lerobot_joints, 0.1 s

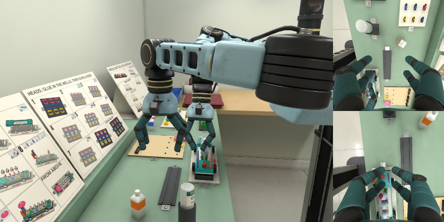R joints 108 6 -110 103 -79 54 -85, 364 107 133, 3 26 -97, 100 -4 2, 13, tips 18 -15 131, 19 14 131, -19 15 131, -19 -15 131. L joints 103 61 -98 109 -82 92 48, 453 259 201, 0 0 -100, 100 2 0, 69, tips 19 43 131, 19 -43 131, -19 -43 131, -19 43 131. Torso joints 668. Base. Camera 345 814 450, 16 -95 -28, -99 -16 -1
{"right_j1.pos": 107.7, "right_j2.pos": 5.9, "right_j3.pos": -110.2, "right_j4.pos": 103.3, "right_j5.pos": -78.7, "right_j6.pos": 53.8, "right_j7.pos": -84.8, "right_grip.pos": 12, "right_thumb_x.pos": 18.5, "right_thumb_y.pos": -14.8, "right_thumb_z.pos": 131.4, "right_index_x.pos": 18.6, "right_index_y.pos": 14.4, "right_index_z.pos": 131.2, "right_middle_x.pos": -18.6, "right_middle_y.pos": 15.1, "right_middle_z.pos": 131.0, "right_ring_x.pos": -18.6, "right_ring_y.pos": -15.0, "right_ring_z.pos": 131.0, "left_j1.pos": 103.5, "left_j2.pos": 61.1, "left_j3.pos": -97.5, "left_j4.pos": 108.8, "left_j5.pos": -82.5, "left_j6.pos": 91.8, "left_j7.pos": 48.4, "left_grip.pos": 62, "left_thumb_x.pos": 18.6, "left_thumb_y.pos": 43.0, "left_thumb_z.pos": 130.8, "left_index_x.pos": 18.6, "left_index_y.pos": -42.6, "left_index_z.pos": 130.9, "left_middle_x.pos": -18.6, "left_middle_y.pos": -42.8, "left_middle_z.pos": 130.8, "left_ring_x.pos": -18.6, "left_ring_y.pos": 42.9, "left_ring_z.pos": 131.0, "t1.pos": 667.9, "forward.pos": 0.0, "left.pos": 0.0, "turn_left.pos": 0.0}

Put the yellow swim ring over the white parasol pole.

{"right_j1.pos": 112.0, "right_j2.pos": 9.7, "right_j3.pos": -109.9, "right_j4.pos": 108.7, "right_j5.pos": -80.5, "right_j6.pos": 52.0, "right_j7.pos": -71.8, "right_grip.pos": 25, "right_thumb_x.pos": 18.5, "right_thumb_y.pos": -24.3, "right_thumb_z.pos": 131.4, "right_index_x.pos": 18.6, "right_index_y.pos": 24.4, "right_index_z.pos": 131.2, "right_middle_x.pos": -18.6, "right_middle_y.pos": 24.1, "right_middle_z.pos": 131.0, "right_ring_x.pos": -18.6, "right_ring_y.pos": -24.0, "right_ring_z.pos": 131.0, "left_j1.pos": 103.5, "left_j2.pos": 61.1, "left_j3.pos": -97.5, "left_j4.pos": 108.8, "left_j5.pos": -82.5, "left_j6.pos": 91.8, "left_j7.pos": 48.5, "left_grip.pos": 62, "left_thumb_x.pos": 18.6, "left_thumb_y.pos": 42.9, "left_thumb_z.pos": 130.8, "left_index_x.pos": 18.6, "left_index_y.pos": -42.4, "left_index_z.pos": 130.9, "left_middle_x.pos": -18.6, "left_middle_y.pos": -43.0, "left_middle_z.pos": 130.7, "left_ring_x.pos": -18.6, "left_ring_y.pos": 43.2, "left_ring_z.pos": 131.0, "t1.pos": 667.8, "forward.pos": 0.0, "left.pos": 0.1, "turn_left.pos": 0.0}
